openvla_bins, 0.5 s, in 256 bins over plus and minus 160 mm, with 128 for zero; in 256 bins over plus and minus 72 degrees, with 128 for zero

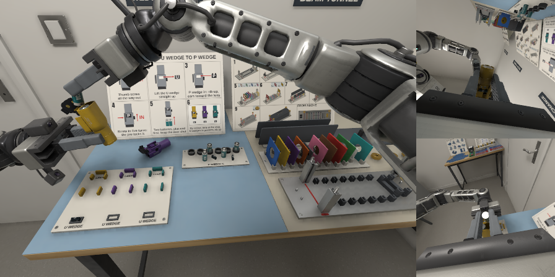R -224 -92 305, -87 43 22, -9 -59 80, 15. L -218 -10 356, 99 -16 1, -10 -60 80, 28. Base. Camera 396, 0 -80 -59

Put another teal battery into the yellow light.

131 129 130 126 115 145 0 128 128 128 128 128 128 0 128 128 128
